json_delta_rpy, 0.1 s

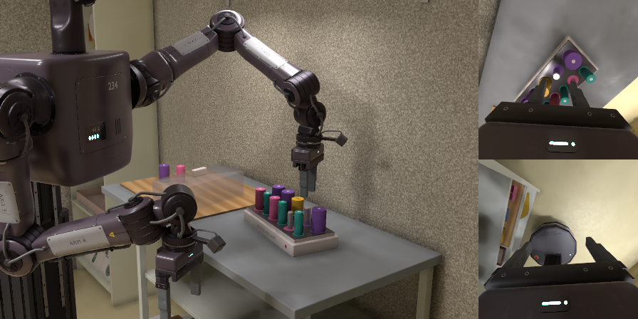R 376 -93 39, 0 0 -100, 0 -100 0, 110. L 477 413 144, 0 0 -100, -5 -100 0, 46. Base. Camera 916 -984 605, -40 88 -25, 91 42 0

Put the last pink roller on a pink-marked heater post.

{"left": {"position": {"x": -19.8, "y": 13.9, "z": -0.9}, "grip": 0.39}}
